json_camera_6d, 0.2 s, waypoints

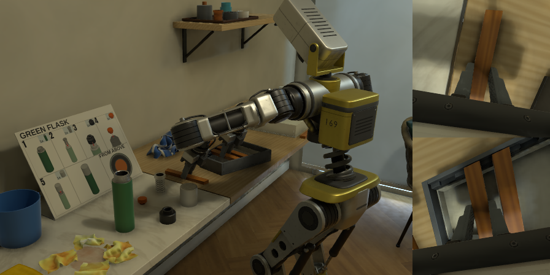R 78 64 1776, -30 76 57, 69 -24 68, 25. L -75 140 1671, -35 78 52, 54 -28 79, 25. Base. Camera 1491, 0 -94 -34
{"right": {"position": [0.078, 0.064, 1.776], "rotation": [-0.659, -0.597, 0.457, 0.691, -0.242, 0.681], "gripper": 0.025}, "left": {"position": [-0.075, 0.140, 1.671], "rotation": [-0.762, -0.561, 0.323, 0.542, -0.280, 0.792], "gripper": 0.025}, "base": [0.000, 0.000, 0.000]}

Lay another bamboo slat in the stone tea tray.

{"right": {"position": [0.078, 0.066, 1.776], "rotation": [-0.659, -0.597, 0.457, 0.691, -0.242, 0.681], "gripper": 0.040}, "left": {"position": [-0.075, 0.141, 1.671], "rotation": [-0.763, -0.559, 0.325, 0.543, -0.280, 0.792], "gripper": 0.000}, "base": [0.000, 0.000, 0.000]}
